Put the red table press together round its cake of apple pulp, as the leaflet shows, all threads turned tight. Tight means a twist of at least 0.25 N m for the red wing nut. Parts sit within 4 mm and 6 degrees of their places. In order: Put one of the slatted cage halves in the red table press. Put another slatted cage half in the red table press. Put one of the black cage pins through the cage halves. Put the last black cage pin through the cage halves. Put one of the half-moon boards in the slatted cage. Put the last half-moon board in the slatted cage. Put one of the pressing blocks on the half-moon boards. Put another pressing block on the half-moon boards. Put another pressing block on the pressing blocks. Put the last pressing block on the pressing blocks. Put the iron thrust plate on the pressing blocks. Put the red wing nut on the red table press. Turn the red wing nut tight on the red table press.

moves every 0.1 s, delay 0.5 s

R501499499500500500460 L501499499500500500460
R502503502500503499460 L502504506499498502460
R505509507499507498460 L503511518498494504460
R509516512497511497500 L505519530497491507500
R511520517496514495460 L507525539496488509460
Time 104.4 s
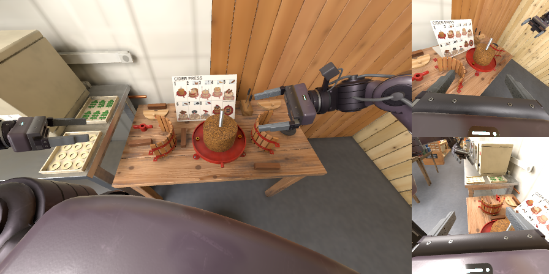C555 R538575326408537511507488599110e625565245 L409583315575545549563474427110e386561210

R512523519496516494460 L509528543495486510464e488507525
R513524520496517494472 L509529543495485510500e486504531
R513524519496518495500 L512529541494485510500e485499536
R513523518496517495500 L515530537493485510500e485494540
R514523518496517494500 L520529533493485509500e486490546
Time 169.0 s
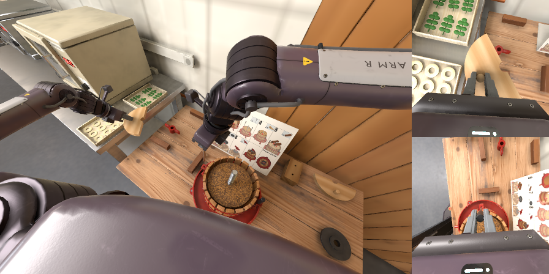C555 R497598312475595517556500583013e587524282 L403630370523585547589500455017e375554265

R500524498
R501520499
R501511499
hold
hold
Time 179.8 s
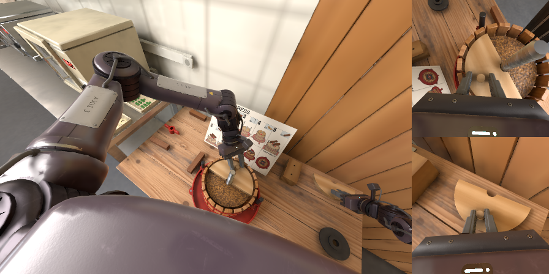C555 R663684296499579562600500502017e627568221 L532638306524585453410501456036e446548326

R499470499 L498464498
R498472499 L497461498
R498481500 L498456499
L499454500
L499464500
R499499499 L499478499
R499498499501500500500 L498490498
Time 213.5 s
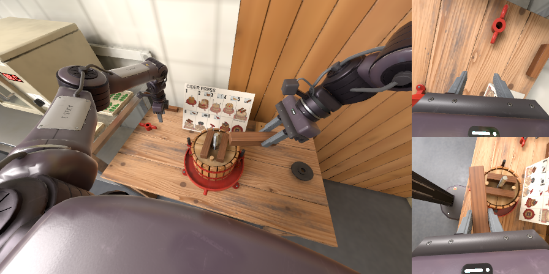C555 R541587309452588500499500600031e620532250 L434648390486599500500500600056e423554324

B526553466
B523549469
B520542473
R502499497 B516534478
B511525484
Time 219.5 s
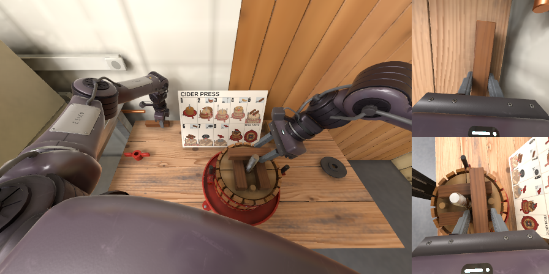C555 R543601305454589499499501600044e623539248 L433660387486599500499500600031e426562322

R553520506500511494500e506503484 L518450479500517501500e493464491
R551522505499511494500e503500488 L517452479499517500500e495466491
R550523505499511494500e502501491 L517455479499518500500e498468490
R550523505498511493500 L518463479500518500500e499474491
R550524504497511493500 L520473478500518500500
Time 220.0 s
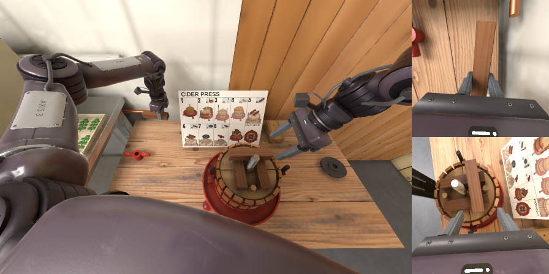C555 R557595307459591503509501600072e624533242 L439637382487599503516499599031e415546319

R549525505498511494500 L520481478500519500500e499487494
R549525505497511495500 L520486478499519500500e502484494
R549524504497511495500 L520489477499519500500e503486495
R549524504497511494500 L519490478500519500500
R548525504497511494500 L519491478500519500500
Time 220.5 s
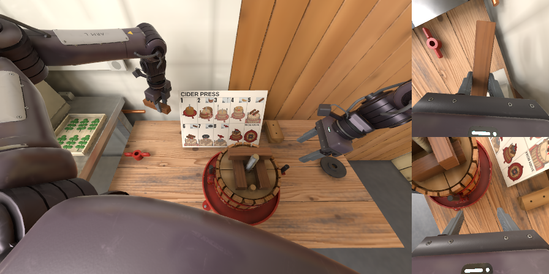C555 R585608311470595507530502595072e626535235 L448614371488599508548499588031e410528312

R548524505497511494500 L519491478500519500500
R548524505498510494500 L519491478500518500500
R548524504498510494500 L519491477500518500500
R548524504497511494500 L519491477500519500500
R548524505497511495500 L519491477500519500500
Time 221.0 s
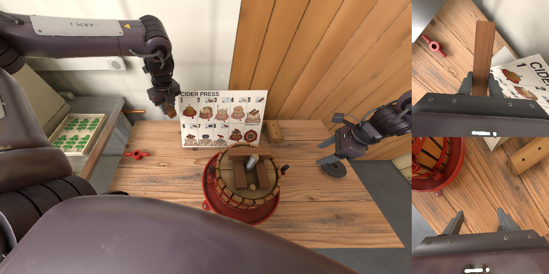C555 R612622314481598507550504586072e627538236 L459607359491599511577500564031e408521308

R546523504497510495500 L519491478500519500500e508487498
R542521504498509495500 L519491478500519500500e510481495
R531515503499507496500 L520490477499519500500e510484496
R519509502499505497500 L519491477499518500500e509490498
R508503501 L518491477500518499500e508492499
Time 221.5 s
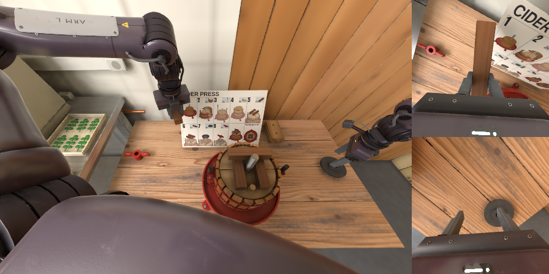C555 R639636317492600503567503574072e624542245 L470602347495599514595500533031e408518307

L518491477500519499500
L519490478500519500500
L519491477500519500500
L520491477500519500500
L519491478500518500500
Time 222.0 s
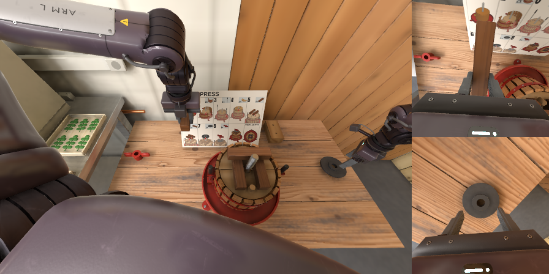C555 R657645319499600500577501564072e618550259 L482598335500599514600501497031e412511304

L518491478500518499500
L518491477500519499500e511491497
L519490477500519500500
L519490476500519500500
L519491477499519500500
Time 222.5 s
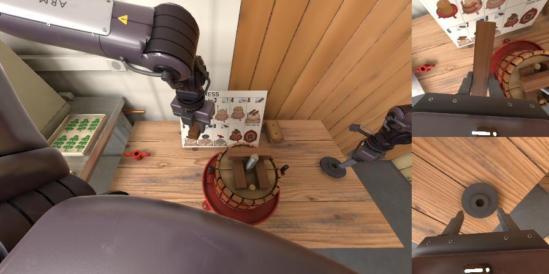C555 R658645319499600500577501564072e617551260 L493593323505599513592501461031e417507304

L518492478499519500500
L518491477500518499500
L518491477500518499500
L518491477500519500500
L519492477500519500500
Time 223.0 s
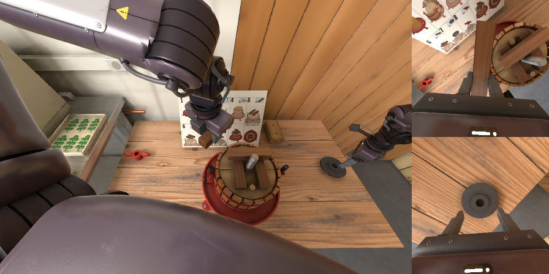C555 R657645319499600500577500564072e617551260 L504588311509599511572501431031e423502303

L519493476500519499500
L518496477500519499500
L517508477500519500500
L517520478500518500500
L515530484499515499500
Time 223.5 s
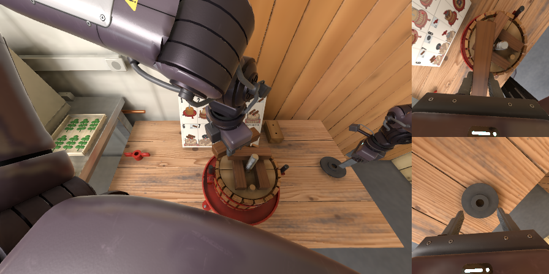C555 R657645319499600500577500564072e617551260 L515584298512599507543501410031e432498302

L510535491499510499500
L504530498500505499500
L500520503
L498509502500501500500
L498502500
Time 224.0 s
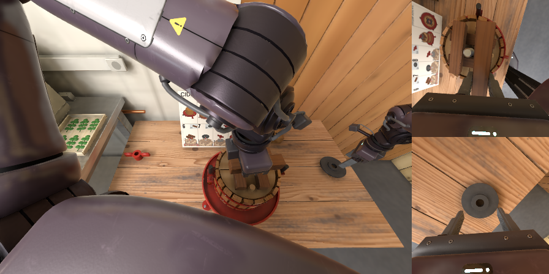C555 R657645320499600500577500564072e617551260 L526589287513599502508501400031e444497303

hold
hold
hold
hold
R497499499 L498499501
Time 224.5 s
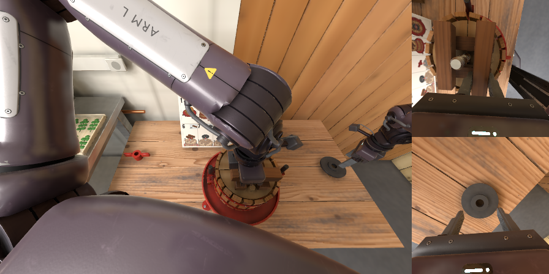C555 R657645319499600500577500564072e617550260 L528601286514599500501500400031e452502307

L497500501
hold
R498498498
hold
R498500499
R497510499500500499500 L500504500500499499500
R497522499 L500509502
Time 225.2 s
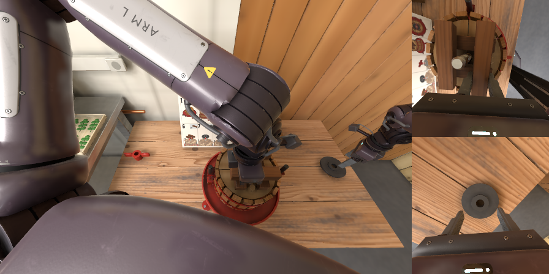C555 R657645320499600500577500564072e617550260 L527601287514599500501500400031e451502308

R497527499 L500510502500499500500
R498525500 L500508500
R499519499 L499505499
R498513498
R498506498
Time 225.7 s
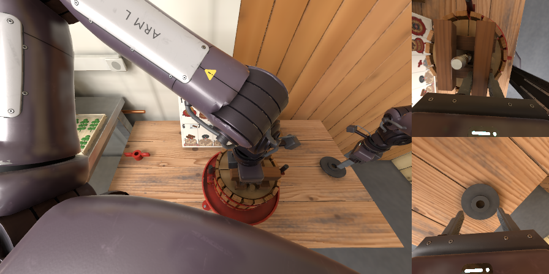C555 R657649320500600500577500564072e617551260 L528603287514599500502500400031e452502308

hold
hold
R498499498500500499460 L498500499500500500513
R498499498500500499460
R498499499500500500460
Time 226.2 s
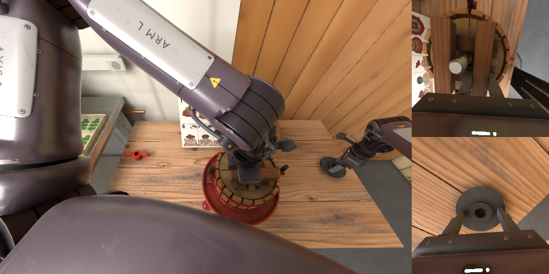C555 R656660320500600500577500564072e614559264 L528606287514599500502500400031e453504309

hold
hold
R498499498500500500460
R498499498500500500460
R498499498500500500490
R498499498500500500490
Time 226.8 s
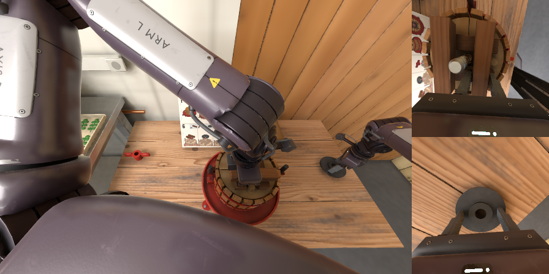C555 R656661320500600500577500564072e614560264 L528606287514599500502500400044e453504309

R498499498500500500490
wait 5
R498486498 L499487500e495493495
R495473497 L499474500
R486462497 L498467499
R473458494501501500500 L496467501500498499522
R463460492 L493475512500492499500
R457465491500502500500 L490487524501487499500
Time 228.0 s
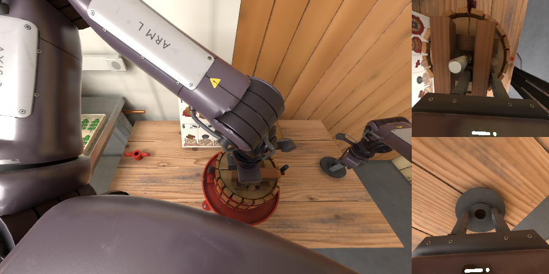C555 R656661320500600500577500564048e614560264 L528606287514599500502500400044e454504309

R454468492 L489497532501484499500
R453467492500502500500 L488502535500482499500
R453467492 L487504535500482499500e489505503
R453467491500502501500e500483492 L487504534501482499500
R454466490e497477496 L487504533501482499500
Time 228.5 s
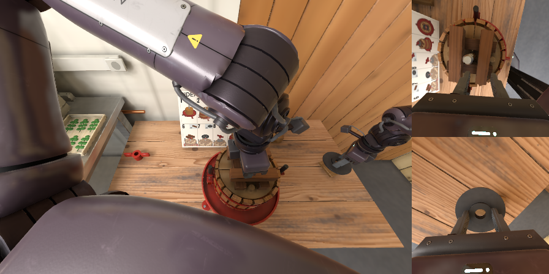C555 R646644318500600501577499564048e622547251 L527591290515599501508500400044e445499305

R454467491500502501500e495476499 L486505533501481499500
R453467491499502500500e493476503 L486506533501481499500
R453467491499502500500e491474505 L486507533501482499500
R453467492e489472505 L485509530501482499500
R453467491500502501500e486470506 L484511527502482499500
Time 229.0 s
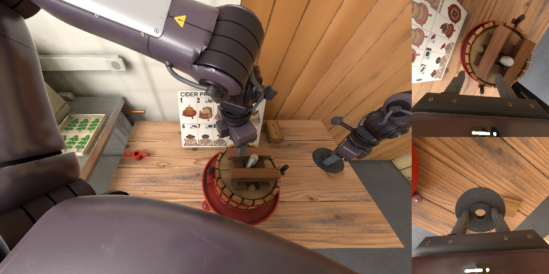C555 R622627313501600501579499561048e625539240 L521591309515599507540500408066e437501306

R452467491e484469506 L483512525502482499500
R453468491500502500500e482470508 L482512524501482499500
R452468491e480470508 L481511523501482499500
R451468492500502500500e478470508 L481512523502482499500
R451469491e477473508 L481512522502482499500
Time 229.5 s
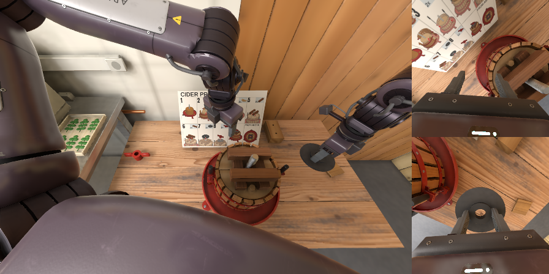C555 R597610308501600500581499558048e622526239 L514595327513598513569500428066e433505309

R451470491500502501500e474472506 L481511520501482500500
R450473491e474475508 L480511518501482500500
R448478490500502501500e475481513 L479511516502482500500
R446485490499502501500e475487519 L478512514502481500500
R449493491499502501500e476492522 L478512512502481500500
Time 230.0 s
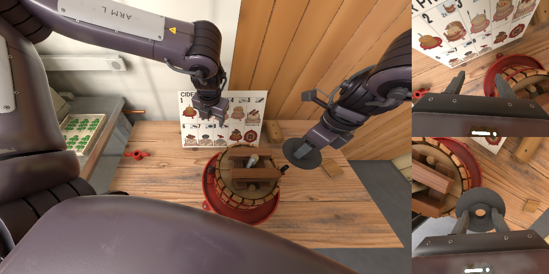C555 R572594303501600501583499555048e613510242 L504603341509598519590500456066e429510311

R464505494e483498520 L477512510502482500500
R481514496 L476512508501482500500
R493510498500500501500 L476511505501482500500
L476511504502482500500
R499498498 L474511501502482500500
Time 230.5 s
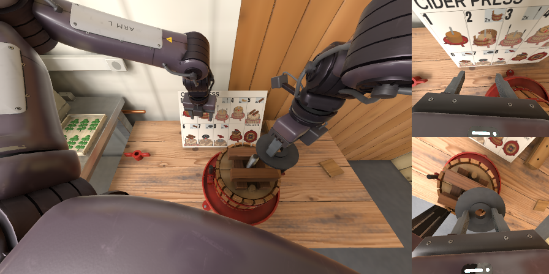C555 R546582297501600501585499552048e600498246 L493609352502597523600500490066e426514313

L472512499501482501500
L472512498501482501500
L472512497501482501500
L471512495501482501500
L470513493501482501500e490506498
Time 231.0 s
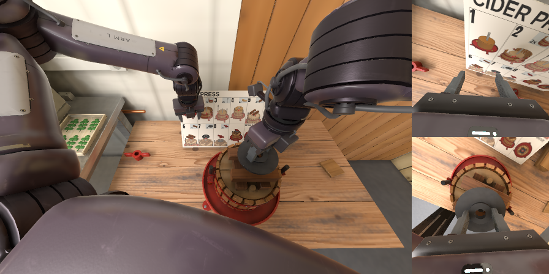C555 R536587296500600500586500551048e596498252 L480616356494597525597500525066e422519314

L469514490501482501500
L469513489501482501500
L469514488501482501500
L468515488501482501500
L468515487501482501500
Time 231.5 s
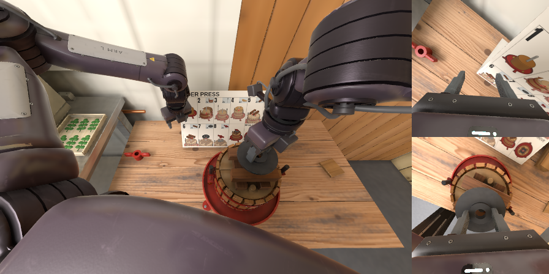C555 R535587296500600500586500551048e596498253 L465623355484596523582500557066e415524313

L468514486501481501500
L467514484501482502500
L467515483500482502500
L467515482500482501500e481517488
L467514483501482501500
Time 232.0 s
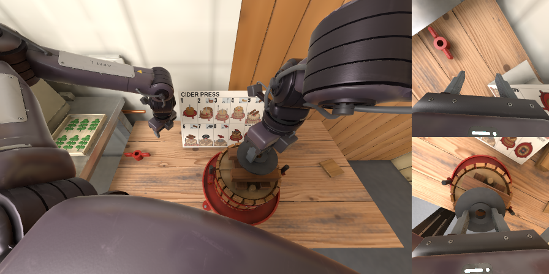C555 R536587296500600500586500551048e596499253 L447632350476595517558500582066e407529310

L467513483500482502500
L471512483500484501500
L479509487501488501500e488513489
L487505492500493501500e493511494
L493502496500497501500
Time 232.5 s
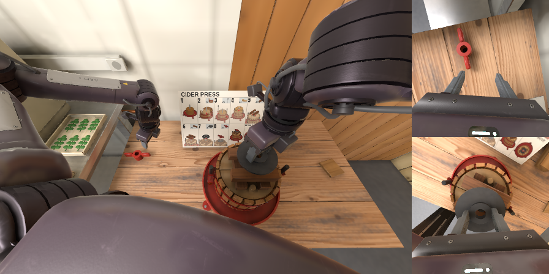C555 R536587296500600500586500551048e596499253 L429641342469595508526500597066e396537304

L499500498
L501499499500500500500
hold
hold
hold
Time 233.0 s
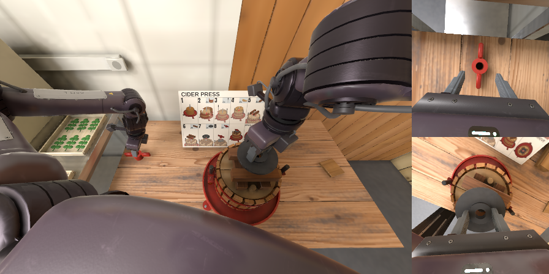C555 R536587296500600500586500551048e597499253 L415647335466594500500500600066e389544297

R502497499 L502499498
hold
R502498498
L501498499
hold
hold
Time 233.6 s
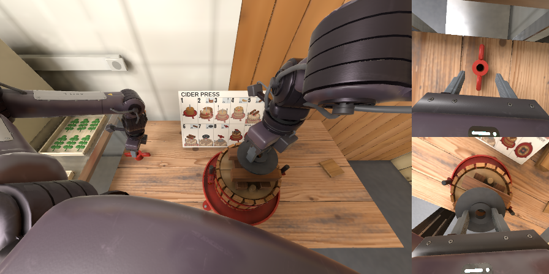C555 R536587296500600500586500551048e597499253 L415647335466594500499500600066e388544297

R501500500 L496511499
R501504502 L492524499e501513503
R500506501499500500500 L489527499e500516502
R500507500 L490524499e500513502
R501507499 L493519499e500511502
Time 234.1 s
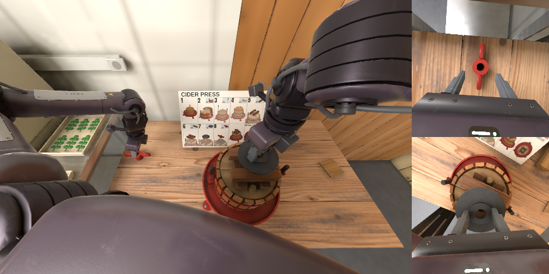C555 R536587296500600500586500551048e597499253 L415647334466594500499500600066e389544297

R501508498 L496513498501500500460e500508501
R501509497 L498506499501499500460e501505500
R501510498 L500501499500500500460e501503501
R500510499
R500508499 L500499499500500500500
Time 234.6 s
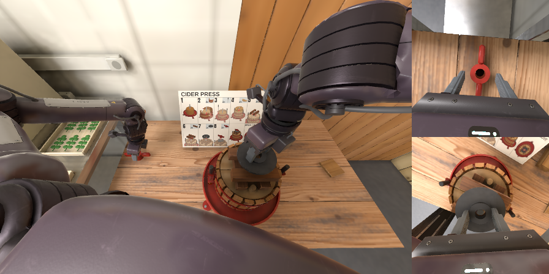C555 R536590297500600499586500551048e597500255 L411658334466594499499500600066e389549298

R501504498 L500499499500500500460
R501501498501500500518 L500499499500500500460
L500499499501500500490
R501499499 L500499499500500500490
L500499499500500500490
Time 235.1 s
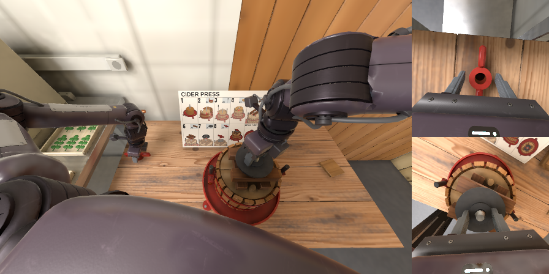C555 R536596297500600499586500551048e597502258 L410662334466594500499500600058e388552297

hold
hold
R500499498
hold
hold
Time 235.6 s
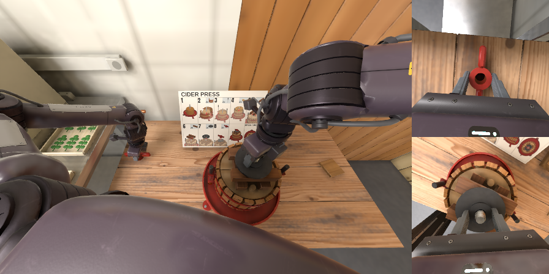C555 R536598297500600500586500551048e597503258 L410662335466594500499500600046e388552297

hold
R501487499 L501486499
R503474499500500500484 L502473499
R510470498501500501500 L508465499500503500500
R522474498503501502500 L516463498500507500500
R537487499505502503500e525504468 L529465500500512500500
R549500501506502503500 L539471501500516501500e516483519
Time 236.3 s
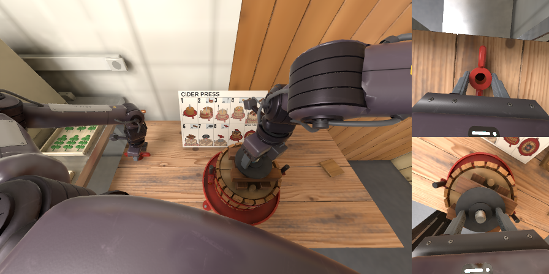C555 R536597297500600500586500551066e597503258 L410662335466594500499500600046e388552297

R553509501507502503500 L543474501500518501500e520477523
R552514501507502503500 L543474501501519500500e522477521
R550516500507502503500 L543475499500519500500e524478521
R549517500507502503500 L542475499500518500500e527478520
R549516500507502503500 L543475499500518500500e529472518
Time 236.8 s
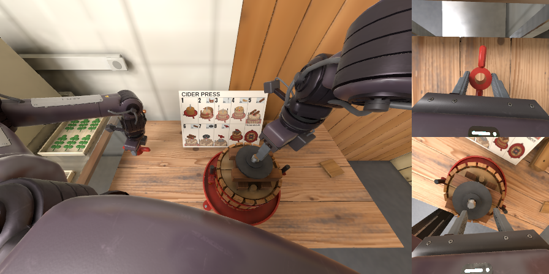C555 R546585297497600504587500550050e605501246 L417646335467594503510500600046e387549295

R550516501508502503500e520549468 L543475498500519500500e535465515
R551516501508502503500e515551470 L541475496500519500500e535465510
R551517500507502503500e509547471 L541474495500518500500e533467506
R550517500507502502500e503541474 L541475493500518500500e533469503
R549516501507502502500 L540475492500518500500e530473501
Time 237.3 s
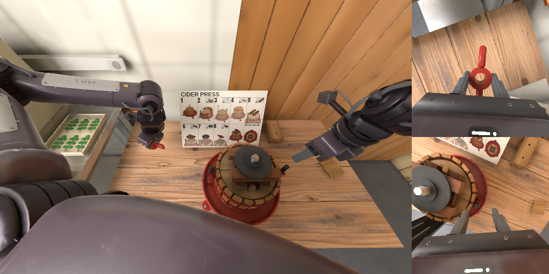C555 R573593298491598517588500547050e622518225 L440633335469594515544500590046e398537306

R549516501507502503500 L539475491501519500500e530472496
R549516501507502503500 L539475490500519499500e528473493
R547515500507502502500 L538475487500518499500e523480494
R543513500506502502500e498504492 L537475485500518500500e521485495
R531509501505502502500 L537476483500519500500e521486494
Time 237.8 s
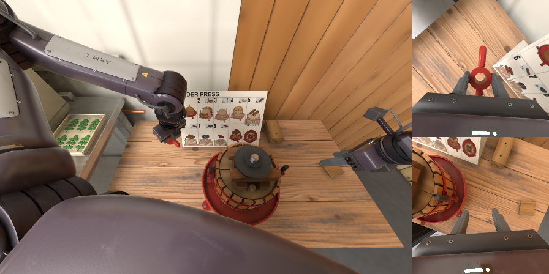C555 R601602300485594531590500544050e628544207 L463620334476594525573500569046e416518311

R520506501503501501500 L537475483500519499500e519486492
R509501500 L536475482500518499500e519486491
R501499499 L536475482500518500500
L536476481500519500500
L536476479500519499500
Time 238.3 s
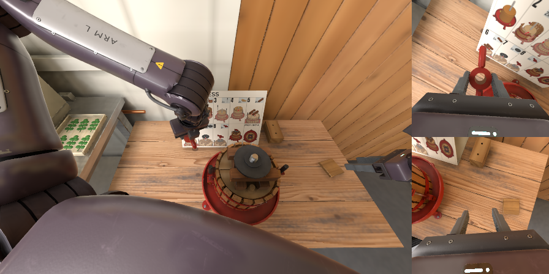C555 R627611301481588543591500541050e626555198 L485607328486594532592500539046e430506309

L535476477500518499500
L534477476500518500500e519489488
L534479475501518500500e520489487
L534481474500519499500e519492489
L533483474500518499500e519494491
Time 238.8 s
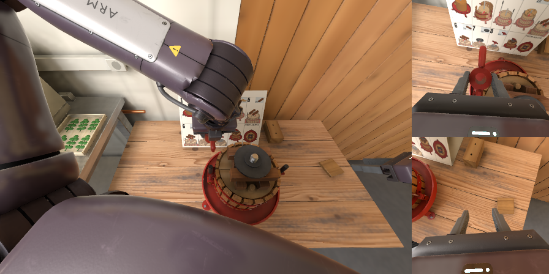C555 R633613301480587545592500540050e626555198 L506594318498594534600500504046e440498304

L531488475500517499500e520496492
L520501483500512500500e518500497
L509512491500506500500e514504502
L502511497e508504503
Le503502501
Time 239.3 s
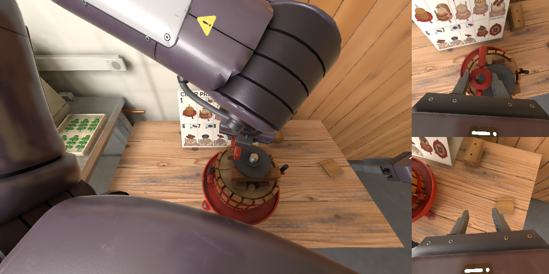C555 R633613301480587545592500540050e626555198 L526582305511594533595500468046e449493298

hold
hold
R499499499
hold
R498499500
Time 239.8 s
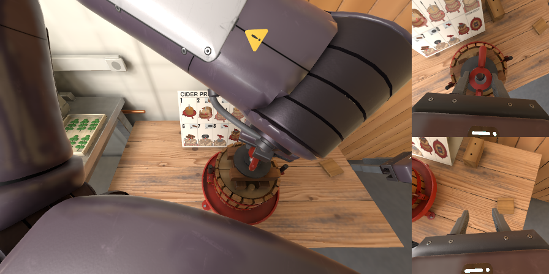C555 R632613301480587545592500540050e626555198 L536584298516594530587500451046e457493297

L497499500
R498499500
hold
hold
hold
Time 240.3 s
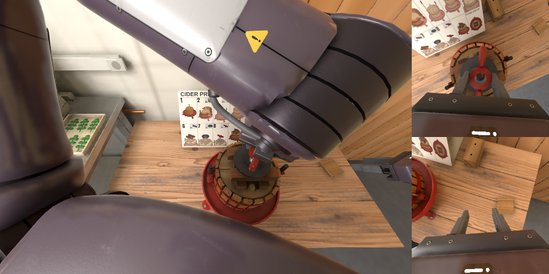C555 R632613301480587545592500540050e626554198 L536584298516594530588500452046e457493297

L499500498
L498503498
L498505498
L499504498500501499500
L499502499500502499500
L499501498500505499500
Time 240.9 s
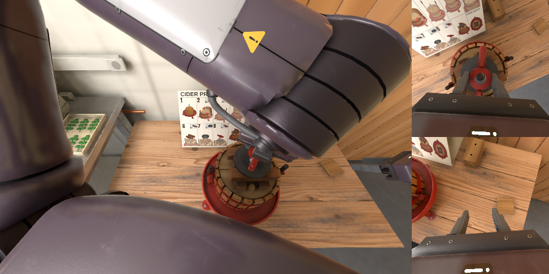C555 R632613302480587545592500540050e626554199 L536584298516594530588500452046e456493297

L499500498500510499500
L499500498500514500500
L499500498500517500500
L499500498500518500500
L499500498500518500500e488502505
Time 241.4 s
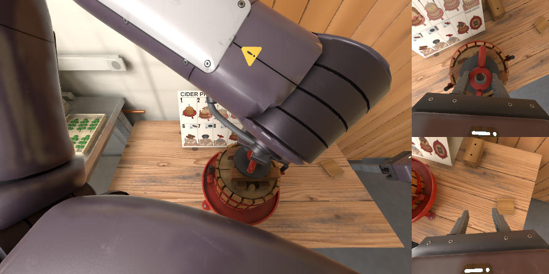C555 R632613302480587545592500540050e626554198 L536587298517594530587500450046e457493298

L499500498500518500500
L499500498500518500500
L499500498500518500500
L499500498500518500500
L499500498500518500500e491504503
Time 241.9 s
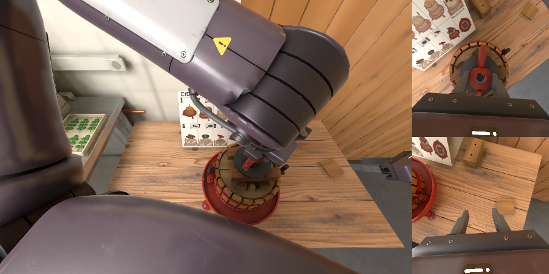C555 R632613302480587545592500540050e626554198 L536587297524594525571500430046e452495301

L499500498500518500500
L499500498500518500500
L499500498500518500500
L499500498500518500500
L499500498500517500500
